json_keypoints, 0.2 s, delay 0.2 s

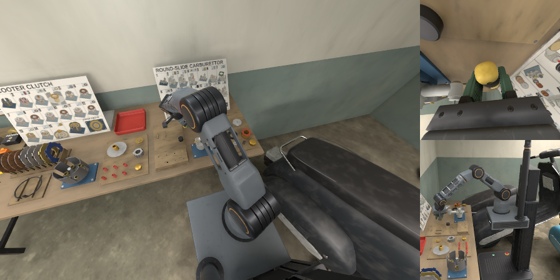R 589 96 48, 14 -41 -90, 96 29 1, 33. Base. Head -17 54. Camera 11 145 650, 57 -17 -80, -29 -96 0
{"arm": {"points": [572.5, 145.2, 156.4, 563.6, 87.8, 48.1, 614.1, 103.4, 48.6]}, "base": [0.0, 0.0, 0.000], "head": [-0.295, 0.935]}

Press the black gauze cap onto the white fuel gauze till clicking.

{"arm": {"points": [537.5, 93.7, 275.6, 529.3, 88.3, 155.6, 548.9, 93.9, 155.7]}, "base": [-0.1, 0.0, 0.000]}
